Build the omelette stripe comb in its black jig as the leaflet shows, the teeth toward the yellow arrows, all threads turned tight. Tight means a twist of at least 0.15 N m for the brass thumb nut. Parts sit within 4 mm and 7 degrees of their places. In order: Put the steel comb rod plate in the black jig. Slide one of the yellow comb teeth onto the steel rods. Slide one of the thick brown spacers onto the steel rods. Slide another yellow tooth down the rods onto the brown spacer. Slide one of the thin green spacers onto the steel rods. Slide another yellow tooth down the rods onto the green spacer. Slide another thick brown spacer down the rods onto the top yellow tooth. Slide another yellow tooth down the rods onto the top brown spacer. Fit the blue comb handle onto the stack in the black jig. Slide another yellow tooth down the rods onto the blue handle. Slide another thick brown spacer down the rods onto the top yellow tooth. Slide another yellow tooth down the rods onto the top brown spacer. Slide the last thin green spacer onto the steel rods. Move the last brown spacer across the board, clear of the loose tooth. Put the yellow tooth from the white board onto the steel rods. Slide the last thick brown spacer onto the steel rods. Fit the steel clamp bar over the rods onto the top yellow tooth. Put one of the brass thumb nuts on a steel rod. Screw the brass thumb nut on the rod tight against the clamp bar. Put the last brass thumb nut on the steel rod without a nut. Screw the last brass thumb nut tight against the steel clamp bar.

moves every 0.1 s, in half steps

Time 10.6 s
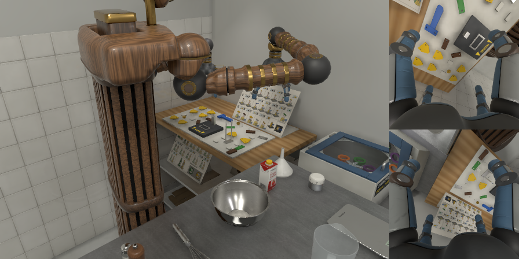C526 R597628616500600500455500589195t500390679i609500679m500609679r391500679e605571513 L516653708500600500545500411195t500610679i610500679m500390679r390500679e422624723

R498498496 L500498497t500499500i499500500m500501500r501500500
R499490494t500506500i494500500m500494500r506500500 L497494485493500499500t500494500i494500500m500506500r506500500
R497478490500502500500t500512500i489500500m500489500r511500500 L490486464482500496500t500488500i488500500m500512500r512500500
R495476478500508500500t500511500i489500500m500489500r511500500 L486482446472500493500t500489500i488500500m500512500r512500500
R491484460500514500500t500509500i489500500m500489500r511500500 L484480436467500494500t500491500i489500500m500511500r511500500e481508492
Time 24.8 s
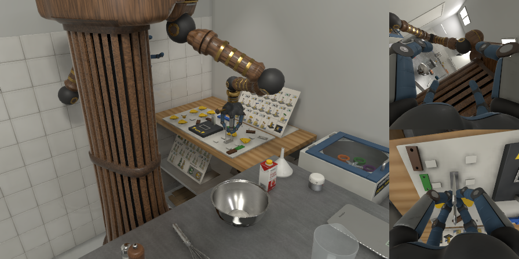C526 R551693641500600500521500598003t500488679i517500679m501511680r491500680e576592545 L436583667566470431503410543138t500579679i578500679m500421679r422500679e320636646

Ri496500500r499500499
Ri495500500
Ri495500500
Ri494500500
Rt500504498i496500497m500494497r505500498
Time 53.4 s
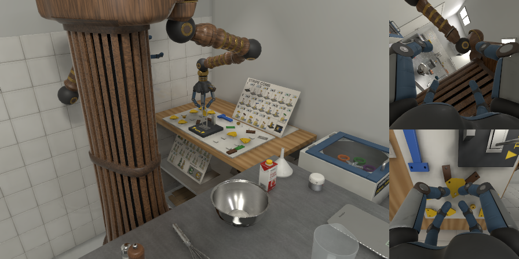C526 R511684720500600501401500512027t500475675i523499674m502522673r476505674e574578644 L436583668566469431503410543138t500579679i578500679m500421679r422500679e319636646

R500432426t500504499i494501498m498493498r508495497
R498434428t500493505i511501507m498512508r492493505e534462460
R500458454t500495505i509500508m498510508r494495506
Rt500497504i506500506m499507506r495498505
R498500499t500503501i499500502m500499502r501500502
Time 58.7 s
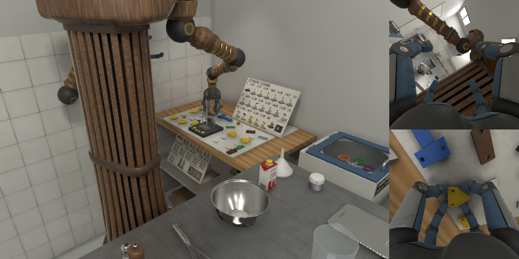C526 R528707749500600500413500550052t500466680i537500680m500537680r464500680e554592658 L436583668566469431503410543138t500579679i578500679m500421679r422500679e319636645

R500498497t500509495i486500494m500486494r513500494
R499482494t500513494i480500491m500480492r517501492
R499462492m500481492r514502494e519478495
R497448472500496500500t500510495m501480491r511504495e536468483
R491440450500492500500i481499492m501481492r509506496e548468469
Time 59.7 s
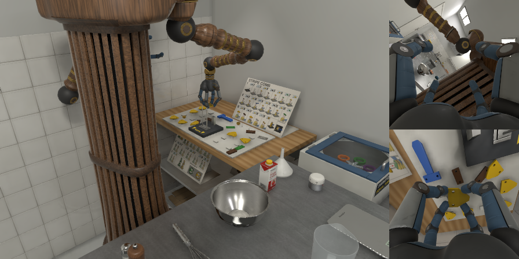C526 R522683723500600502407500537049t500469678i536501679m500537679r470498677e574579641 L436583668566469431503410543138t500579679i578500679m500421679r422500679e319636646

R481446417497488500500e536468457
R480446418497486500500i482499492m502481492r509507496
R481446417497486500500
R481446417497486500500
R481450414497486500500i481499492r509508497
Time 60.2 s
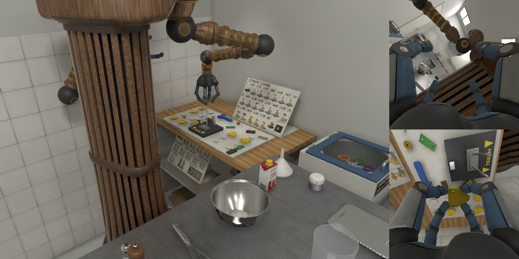C526 R517670703501600502403500526049t500469678i536500679m501537679r470499677e584571628 L436583668566470431503410543138t500579679i578500679m500421679r422500679e319636646

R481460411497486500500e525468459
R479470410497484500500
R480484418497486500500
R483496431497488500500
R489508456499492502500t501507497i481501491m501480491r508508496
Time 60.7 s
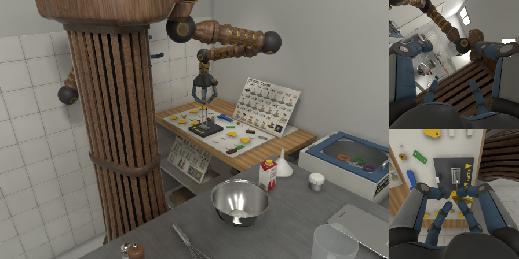C526 R512663680500600501401500512025t500476674i520499672m502521672r477506675e589565617 L436583667566470431503410543138t500579679i578500679m500421679r422500679e319636646

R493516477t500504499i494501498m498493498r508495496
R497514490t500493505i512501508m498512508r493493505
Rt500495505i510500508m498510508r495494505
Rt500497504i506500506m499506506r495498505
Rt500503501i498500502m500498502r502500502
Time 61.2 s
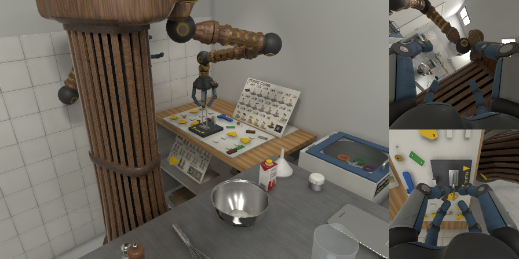C526 R511666678500600501401500511035t500473679i527500679m500527679r474500679e589567615 L436583668566470431503410543138t500579679i578500679m500421679r422500679e320636646

Rt500505500i496500500m500496500r504500500
R500496497t500495500i505500500m500505500r494500500
R500492497t500487500i512500500m500512500r487500500
R498488499t500482500i518500500m500518500r481500500
R498488499t500486500i515500500m500515500r485500500
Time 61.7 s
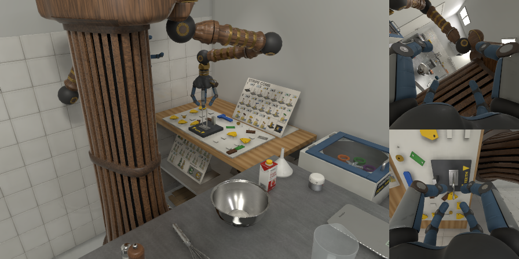C526 R511664678500600501401500512058t500461679i538500679m500538679r462500679e590566615 L436583668566470431503410543138t500579679i578500679m500421679r422500679e320636646

R498490499498500499500i510500500
R498492499
R498494499r498500500
hold
R500496497
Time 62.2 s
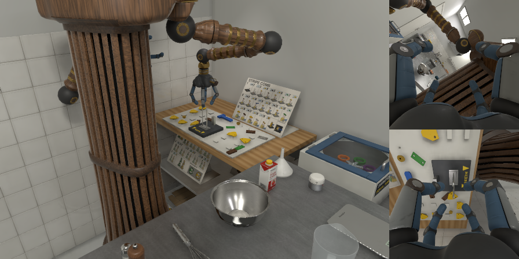C526 R511663678500600500401500512069t500456679i545500679m500544679r456500679e590565616 L436583668566470431503410543138t500579679i578500679m500421679r422500679e320636646

hold
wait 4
R498500499
R496500499
hold
hold
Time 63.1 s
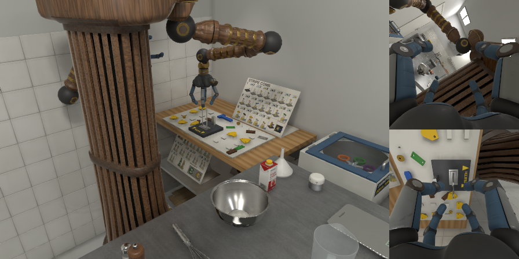C526 R511663678500600500401500512069t500456679i545500679m500545679r455500679e590565616 L436583668566470431503410543138t500579679i578500679m500421679r422500679e320636646

R499484504
R496474515
R492486537
R486506560
R482522578
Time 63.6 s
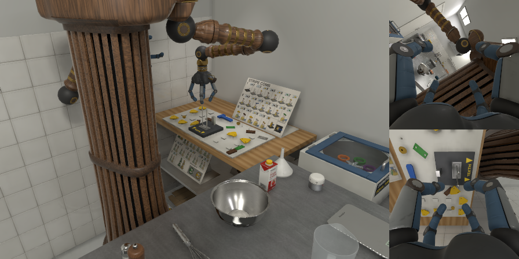C526 R509661689500600500401500512069t500456679i545500679m500545679r455500679e587565623 L436583667566470431503410543138t500579679i578500679m500421679r422500679e320636646

R480530591
R478536592e459524575
R478540590e456524572
R480540591e455526567
R481542589e451530563
